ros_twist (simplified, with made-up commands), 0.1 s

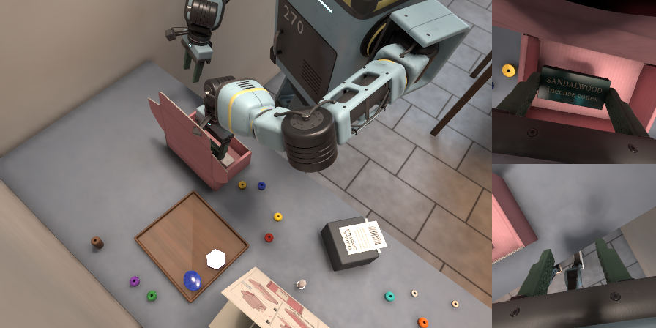R 334 -203 141, 24 1 -97, 1 -100 -1, 55. L 400 63 114, 17 4 -98, 25 -97 0, 83. Base. Camera 659 577 976, -32 -41 -86, -86 50 8

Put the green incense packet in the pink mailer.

right_twist: {linear: {x: 0.000, y: 0.000, z: 0.000}, angular: {x: 0.00, y: 0.00, z: 0.00}}
right_gripper: {position: 0.055}
left_twist: {linear: {x: 0.014, y: 0.001, z: -0.160}, angular: {x: 0.00, y: 0.00, z: 0.00}}
left_gripper: {position: 0.081}
cmd_vel: {linear: {x: 0.000, y: 0.000}, angular: {z: 0.00}}
